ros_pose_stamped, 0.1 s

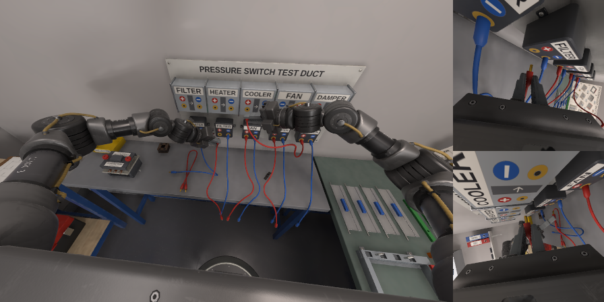R 619 -29 1173, 43 82 -38, 0 -42 -91, 12. L 637 106 1011, 45 -57 -68, 0 -77 64, 12. Base. Head 6 49. Camera 129 8 1532, 66 7 -75, 10 -100 0
right_pose: {position: {x: 0.6185, y: -0.0290, z: 1.1734}, orientation: {x: -0.823, y: 0.121, z: -0.187, w: 0.523}}
right_gripper: {position: 0.0123}
left_pose: {position: {x: 0.6367, y: 0.1062, z: 1.0111}, orientation: {x: 0.914, y: 0.079, z: 0.218, w: 0.332}}
left_gripper: {position: 0.0123}
base: {forward: 0.0000, left: 0.0000, turn_left: 0.000}
head: {pan: 0.099, tilt: 0.850}

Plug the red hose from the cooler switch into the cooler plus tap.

right_pose: {position: {x: 0.6292, y: -0.0285, z: 1.1717}, orientation: {x: -0.822, y: 0.122, z: -0.190, w: 0.522}}
right_gripper: {position: 0.0000}
left_pose: {position: {x: 0.6424, y: 0.1065, z: 1.0112}, orientation: {x: 0.914, y: 0.079, z: 0.220, w: 0.332}}
left_gripper: {position: 0.0000}
base: {forward: 0.0002, left: 0.0000, turn_left: 0.000}
